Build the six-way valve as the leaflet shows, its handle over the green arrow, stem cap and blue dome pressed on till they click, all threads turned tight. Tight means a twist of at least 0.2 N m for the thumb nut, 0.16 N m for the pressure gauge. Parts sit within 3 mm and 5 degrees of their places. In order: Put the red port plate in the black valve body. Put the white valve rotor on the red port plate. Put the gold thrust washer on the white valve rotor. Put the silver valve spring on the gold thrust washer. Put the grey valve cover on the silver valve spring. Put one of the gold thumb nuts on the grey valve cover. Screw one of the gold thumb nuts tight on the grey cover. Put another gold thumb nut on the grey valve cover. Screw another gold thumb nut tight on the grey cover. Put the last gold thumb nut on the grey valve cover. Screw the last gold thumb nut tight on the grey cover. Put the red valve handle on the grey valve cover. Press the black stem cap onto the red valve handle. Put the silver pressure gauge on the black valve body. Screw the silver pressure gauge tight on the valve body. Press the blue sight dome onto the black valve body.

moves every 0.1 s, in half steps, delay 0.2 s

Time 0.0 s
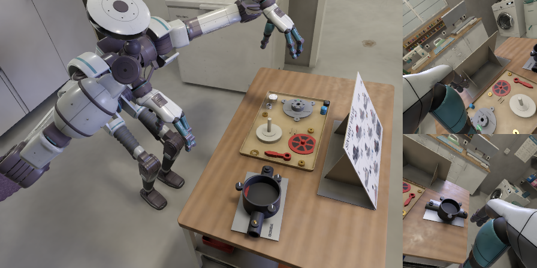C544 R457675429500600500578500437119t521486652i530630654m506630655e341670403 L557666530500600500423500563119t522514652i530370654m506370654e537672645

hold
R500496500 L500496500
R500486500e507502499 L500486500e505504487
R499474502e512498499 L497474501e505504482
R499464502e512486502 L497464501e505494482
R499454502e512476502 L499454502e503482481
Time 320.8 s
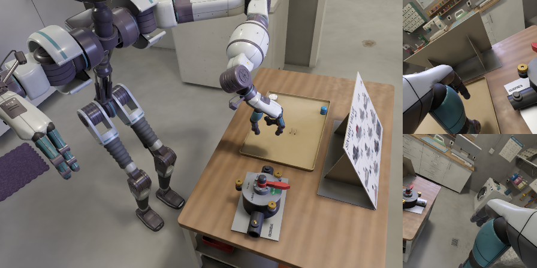C544 R399627370500600500578500437119t521486652i530630654m506630655e277626393 L538713463500600500401500516035t522480653i521404655m509446593e541633576

L522518604500476500500e482508581
L521520606502476501500e480510582
L524520605503476499500e478506581
L525520603503476499500
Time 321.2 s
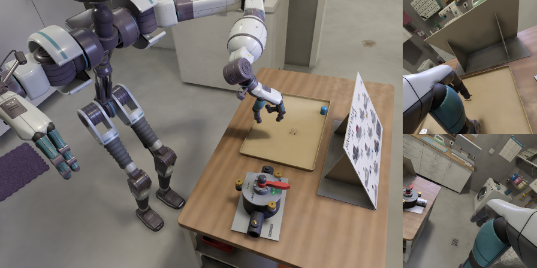C544 R399627370500600500578500437119t521486652i530630654m506630655e277626393 L543718487500600500400500497035t522480653i521404655m509446593e538635595

L523520602502476501500
L521522606502476501500
L524520605500476500500e463502584
L524518605500476500500e460498581
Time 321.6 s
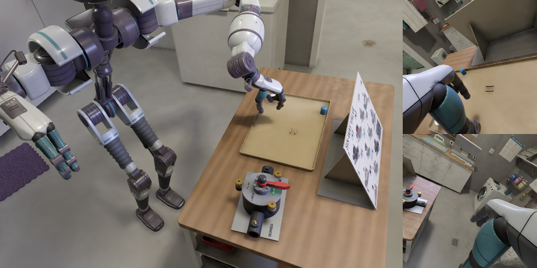C544 R399627370500600500578500437119t521486652i530630654m506630655e277627393 L548722509500600500402500481035t522480653i521404655m509446593e532637612

L522518604500476500500
L522520604503476499500
L523520602503478499500
L522516593500480500500
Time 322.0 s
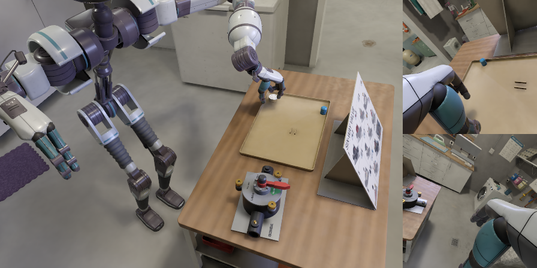C544 R399627370500600500578500437119t521486652i530630654m506630655e277626393 L552725528500600499406500466035t522480653i521404655m509446593e523637629

L516514581500482500500
L512510558500486500500
L509508539503490499500
L506504519
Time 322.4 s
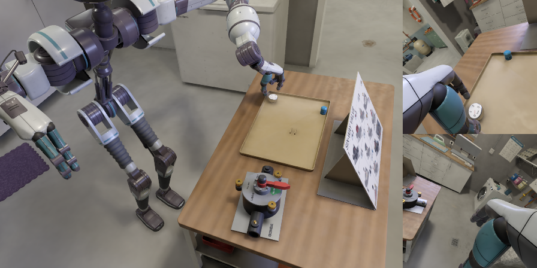C544 R399627370500600500578500437119t521486652i530630654m506630655e277626393 L556729549500600500413500451035t522480653i521404655m509446593e514638643

hold
L500500500500500500500
hold
L500502500
